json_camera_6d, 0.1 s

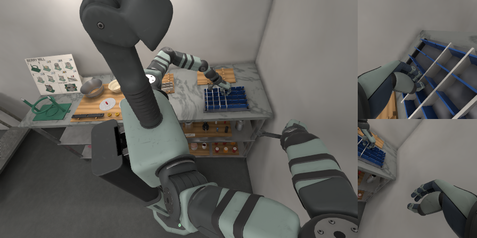R 390 60 587, 24 45 86, 61 -76 23, 14, tips 13 26 105, 20 53 106, 5 52 106, -9 34 55. L 313 -167 1094, 17 60 78, -98 0 21, 2, tips 12 -31 105, 20 -47 105, 5 -46 106, -8 -34 53. Base. Camera 862, -13 -58 -81
{"right": {"position": [0.390, 0.060, 0.587], "rotation": [-0.758, -0.464, 0.457, 0.606, -0.760, 0.234], "gripper": 0.014, "thumb": [0.013, 0.026, 0.105], "index": [0.020, 0.053, 0.106], "middle": [0.005, 0.052, 0.106], "ring": [-0.009, 0.034, 0.055]}, "left": {"position": [0.313, -0.167, 1.094], "rotation": [-0.125, 0.800, -0.587, -0.978, 0.000, 0.208], "gripper": 0.002, "thumb": [0.012, -0.031, 0.105], "index": [0.020, -0.047, 0.105], "middle": [0.005, -0.046, 0.106], "ring": [-0.008, -0.034, 0.053]}, "base": [0.000, 0.000, 0.000]}

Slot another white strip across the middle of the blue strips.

{"right": {"position": [0.389, 0.060, 0.587], "rotation": [-0.758, -0.464, 0.457, 0.606, -0.760, 0.234], "gripper": 0.014, "thumb": [0.012, 0.026, 0.105], "index": [0.020, 0.053, 0.106], "middle": [0.005, 0.052, 0.105], "ring": [-0.009, 0.034, 0.055]}, "left": {"position": [0.311, -0.174, 1.084], "rotation": [-0.125, 0.800, -0.587, -0.978, 0.001, 0.209], "gripper": 0.006, "thumb": [0.012, -0.029, 0.105], "index": [0.020, -0.049, 0.105], "middle": [0.005, -0.048, 0.106], "ring": [-0.008, -0.034, 0.053]}, "base": [0.000, 0.000, 0.000]}
